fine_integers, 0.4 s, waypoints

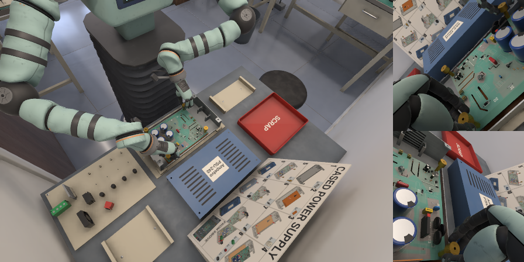R 467 -213 49, -1 -1 -100, 64 77 -1, 15, tips 13 25 104, 18 53 106, 3 53 106. L 334 -27 49, 0 0 -100, -100 -5 0, 12, tips 13 -25 104, 18 -50 106, 4 -48 106. Base. Camera 699 -352 731, -31 37 -88, 65 75 8
46693,-21270,4892,-10610,-29549,198,1511,1298,2542,10361,1818,5307,10574,300,5319,10555,33418,-2711,4887,-22723,21676,-24,1172,1265,-2485,10440,1764,-5009,10631,361,-4825,10645,0,0,0

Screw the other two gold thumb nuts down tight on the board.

46717,-21277,5108,3756,-31136,33,1627,1309,2480,10361,1821,5452,10485,305,5373,10500,33343,-2697,4816,-14067,28096,-97,0,1381,-4103,9986,1765,-4338,10275,359,-4478,10351,0,6,-1
